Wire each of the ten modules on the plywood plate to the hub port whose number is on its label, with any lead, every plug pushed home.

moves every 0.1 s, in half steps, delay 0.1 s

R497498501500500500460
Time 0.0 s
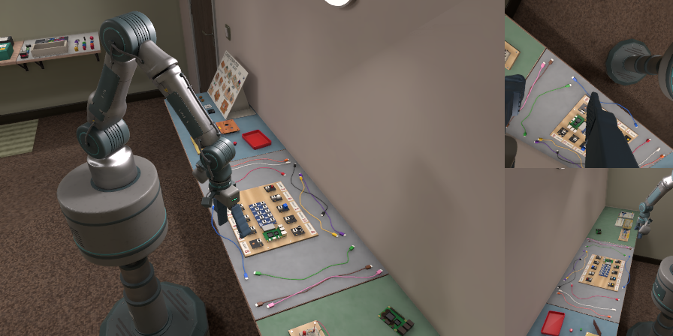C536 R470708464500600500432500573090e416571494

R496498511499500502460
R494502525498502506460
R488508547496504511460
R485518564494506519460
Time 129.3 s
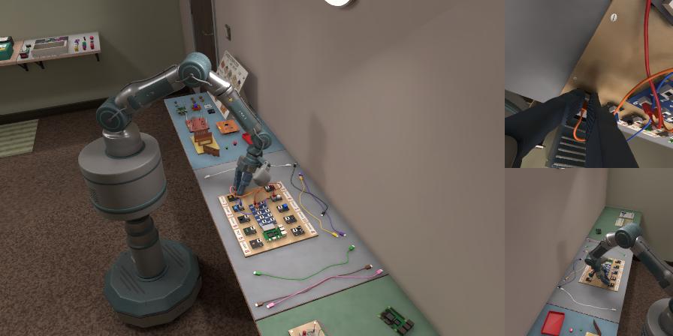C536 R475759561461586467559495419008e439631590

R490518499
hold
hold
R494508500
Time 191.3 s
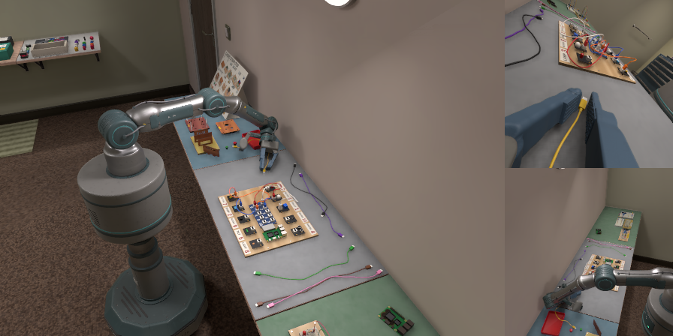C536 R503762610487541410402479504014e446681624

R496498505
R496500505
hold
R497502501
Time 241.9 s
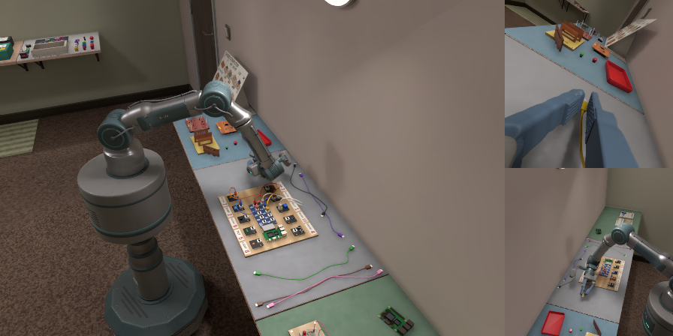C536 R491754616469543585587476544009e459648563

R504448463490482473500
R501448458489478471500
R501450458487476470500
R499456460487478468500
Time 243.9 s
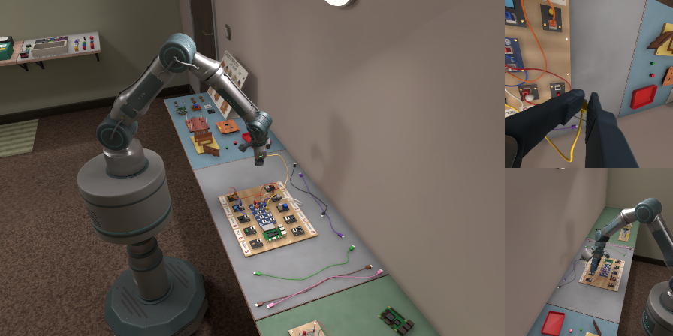C536 R498731582499592539488461591009e431605561

R512516477487478468500
R512520477487478468500
R513530479487478468500
R512538483487478468500
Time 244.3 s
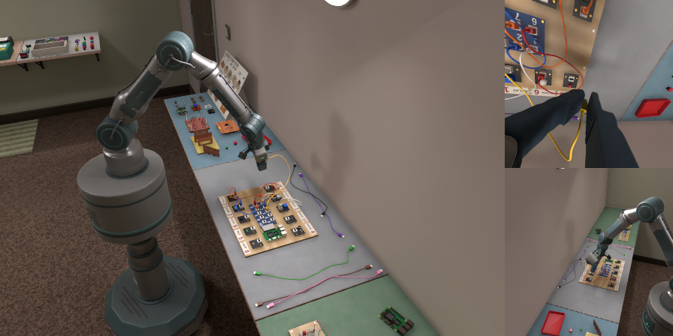C536 R501735577514594532466474590009e429603561

R511546487489480471500
R508552488490482473500
R504554489491486478500
R501550492493488483500
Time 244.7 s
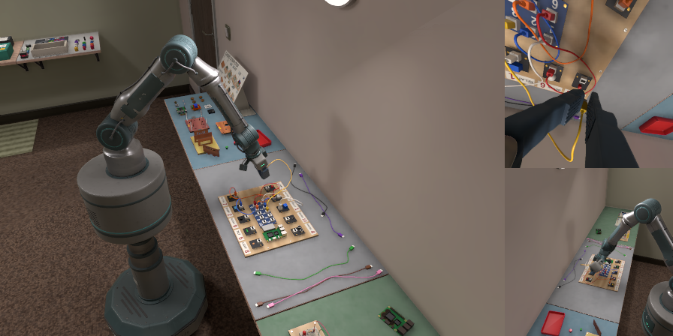C536 R504746575528592528450488586009e432606560

R499538497496492488500
R498526499496496492500
R498510499497498495500
R497502501
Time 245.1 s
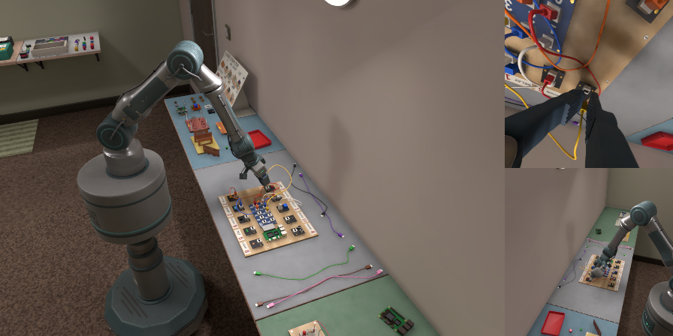C536 R504753574533590527446495584009e437611560

hold
hold
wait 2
R498508499502500501500
R496516499503500499500
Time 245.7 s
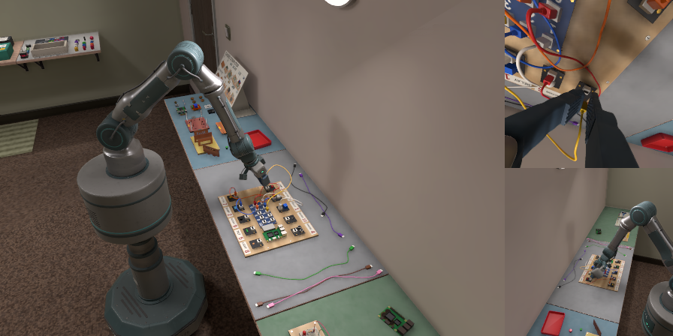C536 R504753574534590527446495584009e437611560

R496520501
R496514501
R497512501
R497510501
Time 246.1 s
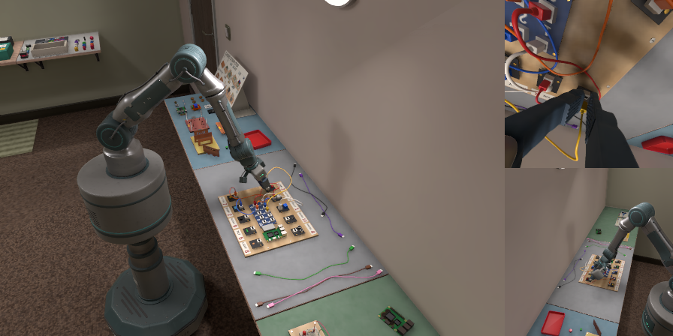C536 R504757574534590528446495584009e440614559

R496506499
hold
R497500501
R499502504500502500495
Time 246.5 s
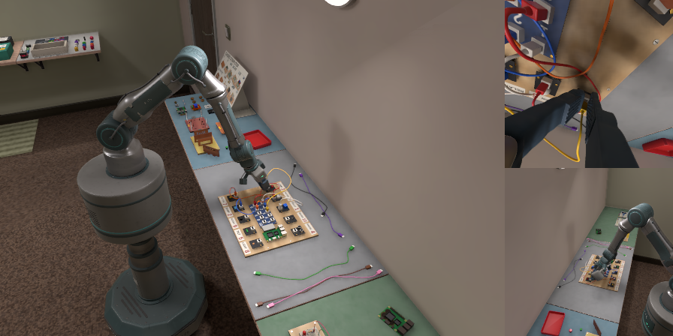C536 R504759574534590528445495584009e441615559

R499506504
R499510502502500501500
R500516500506498502500
R500518500507500504500
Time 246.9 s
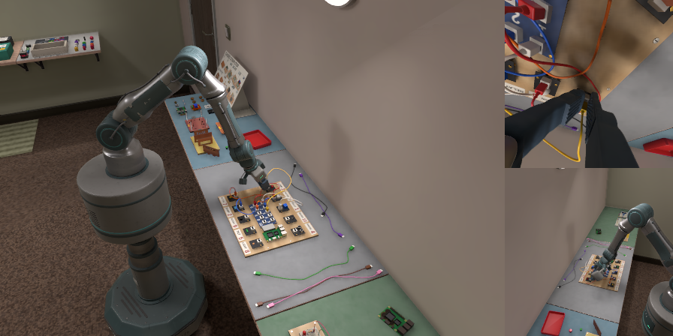C536 R504759574535590528446495584008e441616559

R501522498505502504500
R501518498
R501516498
R501516498499500504500
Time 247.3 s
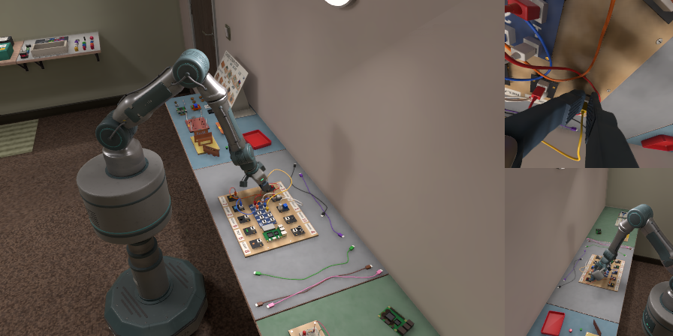C536 R504760574534588532446490583008e442618557

hold
hold
hold
R498508499
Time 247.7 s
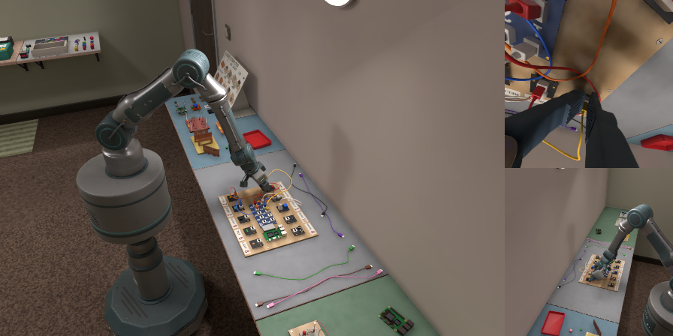C536 R504760574533588533445490583008e442618557

R496500501499502502510
R496498501499502502509
hold
R498496499
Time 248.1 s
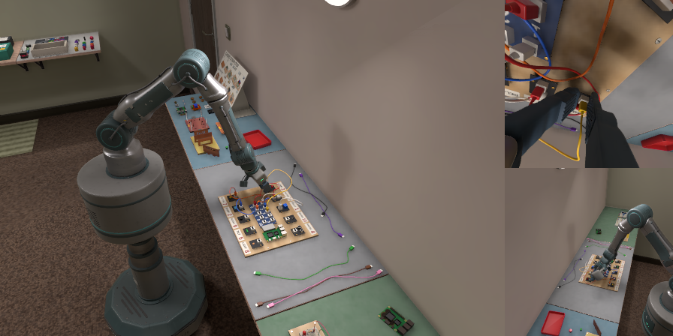C536 R504760574533589532446490583017e442617557

R498496499
R494488498
R491478497
R485462495
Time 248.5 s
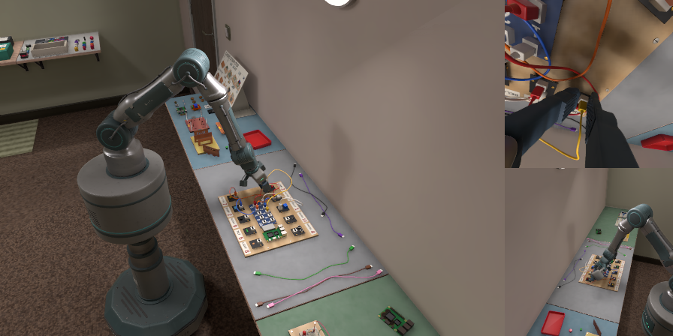C536 R504759574533589532446490583017e442617558

R481450494498498499500
R486432497496494499500
R495418503492488497500
R514412515487480496500
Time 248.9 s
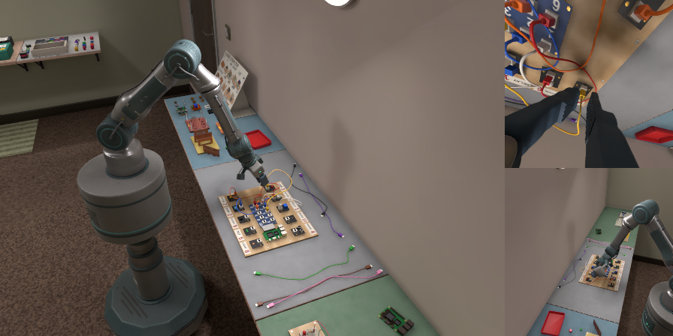C536 R501749573533589531444492582017e435609558

R533414528481472494500
R552432541479466493500
R562452546479464493500
R570476549479466493500
